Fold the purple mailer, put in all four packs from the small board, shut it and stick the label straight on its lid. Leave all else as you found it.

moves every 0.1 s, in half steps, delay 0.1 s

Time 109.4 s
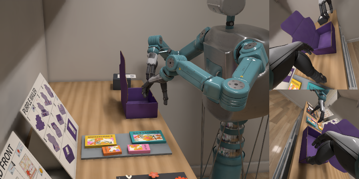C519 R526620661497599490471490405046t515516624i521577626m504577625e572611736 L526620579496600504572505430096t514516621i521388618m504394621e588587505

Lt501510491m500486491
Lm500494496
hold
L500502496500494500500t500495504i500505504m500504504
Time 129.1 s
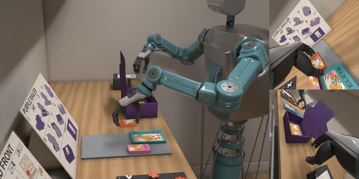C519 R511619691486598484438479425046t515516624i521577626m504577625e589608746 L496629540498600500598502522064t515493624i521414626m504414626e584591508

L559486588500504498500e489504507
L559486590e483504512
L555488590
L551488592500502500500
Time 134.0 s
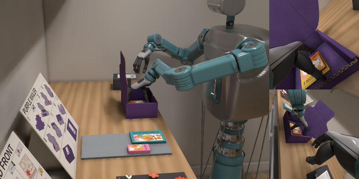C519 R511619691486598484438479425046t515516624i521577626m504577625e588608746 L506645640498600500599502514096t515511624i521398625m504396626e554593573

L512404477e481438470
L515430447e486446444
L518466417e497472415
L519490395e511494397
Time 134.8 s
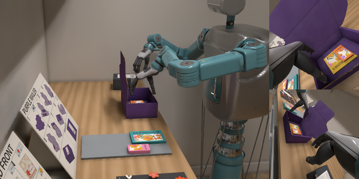C519 R511619691486598484438479425046t515516624i521577626m504577625e589608746 L513625611497600500599503513096t515510624i521398625m504396626e555580543

L519500391500502498500e557504399
L517500391
L513502391
L505504392
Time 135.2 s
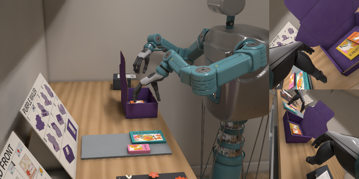C519 R511619691486598484438479425046t515516624i521577626m504577625e589608746 L517625588498600500599502513096t515510624i521398625m504396626e566581521

L495510391
L487514392
L479518393e565486452
L477520395
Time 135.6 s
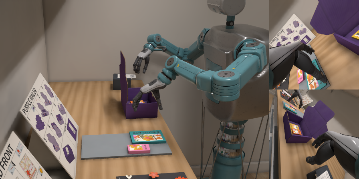C519 R511619691486598484438479425046t515516624i521577626m504577625e589608746 L516627564498600500599502513096t515510624i521398625m504396626e582580506

L475518395
L475520395500502500500
L473520393
L475520395
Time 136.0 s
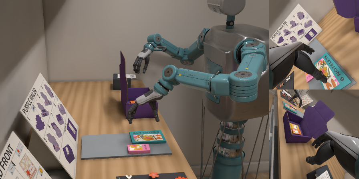C519 R511619691486598484438479425046t515516624i521577626m504577625e589608746 L511631542498600500599501512096t515510624i521398625m504396626e594578499

L475520395
L480516418
L490508459
hold
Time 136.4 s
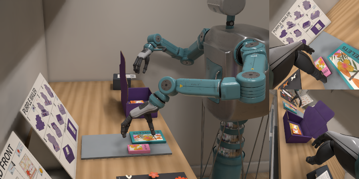C519 R511619691486598484438479425046t515516624i521577626m504577625e589608746 L506635520499600500599501512096t515510624i521398625m504396626e598577497

hold
hold
hold
hold
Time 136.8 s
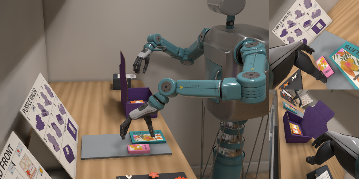C519 R511619691486598484438479425046t515516624i521577626m504577625e589608746 L505635519498600500599502512096t515510624i521398625m504396626e598578497

L502502502
hold
L500500500
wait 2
L502528500m500499500e500502500
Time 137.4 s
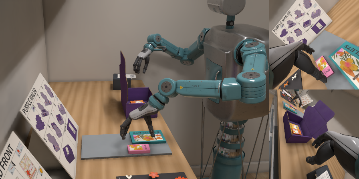C519 R511619691486598484438479425046t515516624i521577626m504577625e589608746 L506635520498600500599502512096t515510624i521398625m504396626e599578497

L504554500
L502552500
L500536500t500501500
L500528498
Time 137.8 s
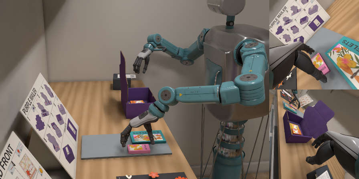C519 R511619691486598484438479425046t515516624i521577626m504577625e588608746 L506644520498600500599502512096t515510624i521398625m504396626e598580498

L500526500
L500518500i500498499
hold
hold
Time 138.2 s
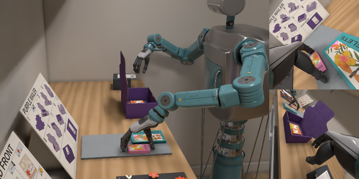C519 R511619691486598484438479425046t515516624i521577626m504577625e588608746 L506649520498600500599502512096t516511623i521398626m504395626e597582498

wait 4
L500498498
hold
hold
hold
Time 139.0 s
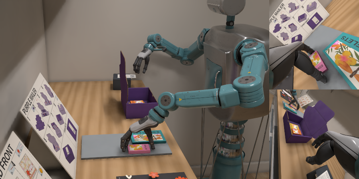C519 R511619691486598484438479425046t515516624i521577626m504577625e588608746 L506649519498600500599502512096t516511623i521400626m504395626e597582498

Lt500497501i500501500m500504500
hold
Li500500499m500504500
Lt500494501m500504500
Lt500495500i500496498m500504499
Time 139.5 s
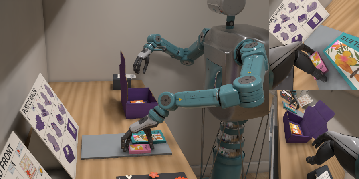C519 R511619691486598484438479425046t515516624i521577626m504577625e588608746 L506649519498600500599502512091t515508624i521405627m504399626e597582498

Lt500497500i500495498m500504500
Lt500502500i500492498m500505500
Lm500505500
Lm500505500
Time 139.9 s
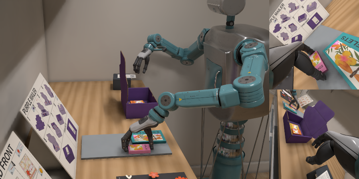C519 R511619691486598484438479425046t515516624i521577626m504577625e588608746 L506649519498600500599502512089t515507624i521401626m504405625e597582498

Lt500501500m500505500
Lm500505500
Lt500496501i500502501m500501500
Lt500489503i500506502m500501500
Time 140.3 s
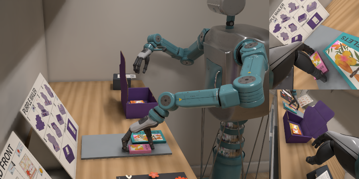C519 R511619691486598484438479425046t515516624i521577626m504577625e588608746 L506649519498600500599502512091t515509624i521397625m504409625e597582498

Lt500482503i500509502m500503500
Li500508502m500505500
Lt500487502i500506501m500508499
L500496500t499490501m500511499
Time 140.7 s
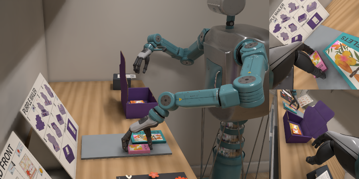C519 R511619691486598484438479425046t515516624i521577626m504577625e588608746 L506648519498600500599502512081t516501626i521404627m504406625e597582498

L500490500
L500464504t499489501
L503428508i500503501
L509418531
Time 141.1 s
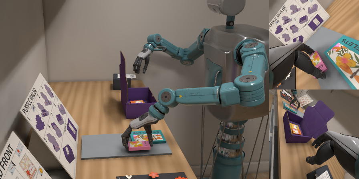C519 R511619691486598484438479425046t515516624i521577626m504577625e588608746 L506643520498600500599502512081t516502626i521406627m504407625e598580498

L516440564
L521462591e481492506
L524476601e475498509
L524482603e464504516
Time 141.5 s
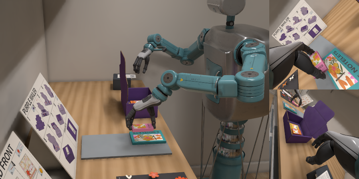C519 R511619691486598484438479425046t515516624i521577626m504577625e588608746 L510631535498600500599502512081t516502625i521405627m504407625e597577497

L524484603e458502520
L526484603500498500500
L526482603
L522484603
